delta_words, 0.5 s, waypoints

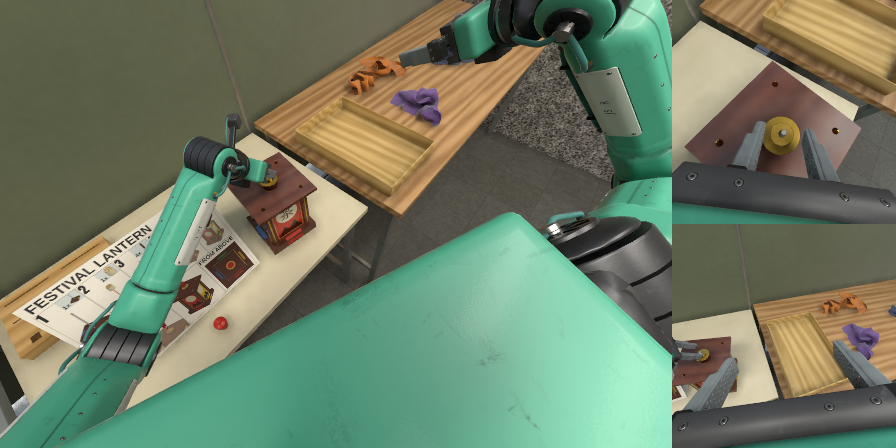R 159 207 482, -40 53 75, 79 -22 57, 110. L -192 528 498, 21 78 59, 94 0 -33, 43. Base. Camera 800, 0 84 54, 100 0 0

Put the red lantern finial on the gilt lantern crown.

R right 0 L left 33 up 3 near 87 tipnear 8 ccw 1 tipleft 3 B500500500
